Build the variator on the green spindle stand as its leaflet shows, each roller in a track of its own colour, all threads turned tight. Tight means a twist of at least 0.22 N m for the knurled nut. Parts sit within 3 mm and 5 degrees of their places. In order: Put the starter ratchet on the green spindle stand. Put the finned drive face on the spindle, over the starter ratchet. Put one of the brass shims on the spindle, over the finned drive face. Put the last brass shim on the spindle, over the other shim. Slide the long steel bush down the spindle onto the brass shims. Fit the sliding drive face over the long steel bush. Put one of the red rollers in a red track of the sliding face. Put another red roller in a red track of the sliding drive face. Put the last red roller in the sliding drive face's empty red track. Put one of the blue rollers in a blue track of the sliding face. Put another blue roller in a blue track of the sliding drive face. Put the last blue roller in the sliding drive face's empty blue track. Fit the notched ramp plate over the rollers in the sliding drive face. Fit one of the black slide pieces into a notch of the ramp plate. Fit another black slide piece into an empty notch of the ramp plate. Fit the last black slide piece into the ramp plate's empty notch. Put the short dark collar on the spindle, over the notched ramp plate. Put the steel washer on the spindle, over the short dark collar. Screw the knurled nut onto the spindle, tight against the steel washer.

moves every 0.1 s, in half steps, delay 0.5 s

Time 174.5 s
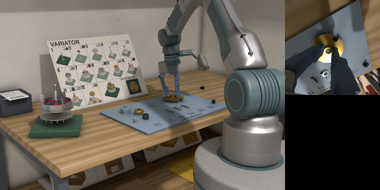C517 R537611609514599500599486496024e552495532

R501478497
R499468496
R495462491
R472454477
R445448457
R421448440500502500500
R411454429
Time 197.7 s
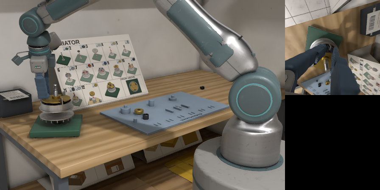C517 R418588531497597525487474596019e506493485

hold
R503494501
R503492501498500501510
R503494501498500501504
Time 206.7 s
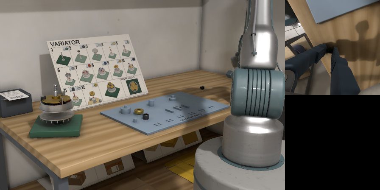C517 R605615608498598521490479597019e590487526

R385476439499462503500
R383478440500460504500
R383478440500458504500
R385478441499458503500
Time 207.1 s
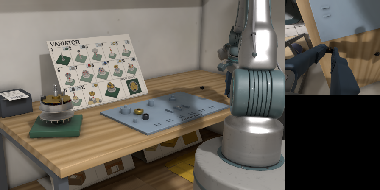C517 R589606600495598521473478594019e583479516

R383476440499458503500
R383476440499456503500
R383476440500456504500
R385478439500456504500
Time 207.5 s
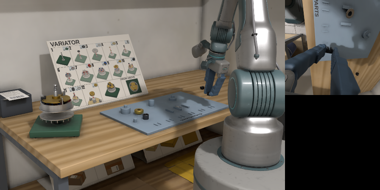C517 R565601588489598519449478583019e574473506

R385478439500456504500
R383478440499456503500
R383476440499456503500
R383476440500456504500
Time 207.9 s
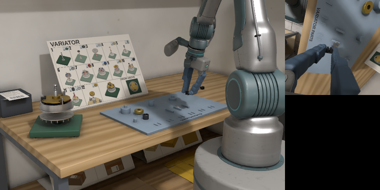C517 R540597576484598514426478564019e567469497

R385476439498454505500
R385478439497456503500
R384478442499456503500
R383478440500458504500
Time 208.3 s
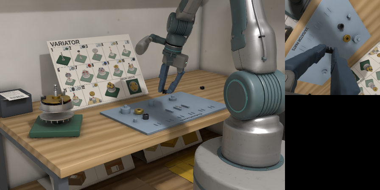C517 R516592563479597509410477537019e561468491

R385476439500458504500
R385476441499460503500
R385476441499460503500
R385480441497460503500
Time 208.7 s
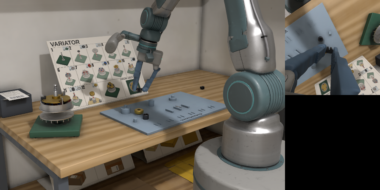C517 R492588551477597501403477507019e554468489

R385480441497462503500
R394484446499466503500
R404488451500470504500
R422496459500476504500
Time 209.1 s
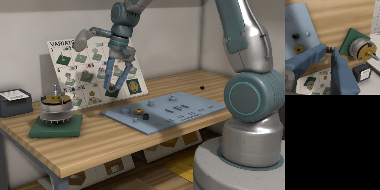C517 R468583538477597495405476478019e544471488

R441504469499482503500
R466516483
R487524494
R499516498
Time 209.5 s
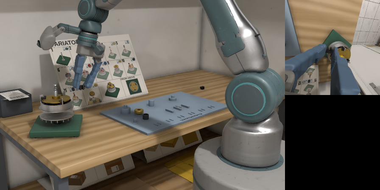C517 R444580526479597488415476453019e532476488

hold
hold
R503498501500498500500
R503498501
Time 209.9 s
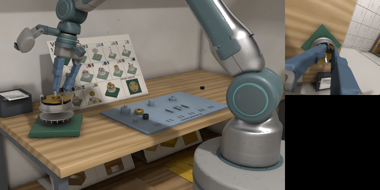C517 R431581519480597485422475442019e523481488

hold
hold
hold
hold
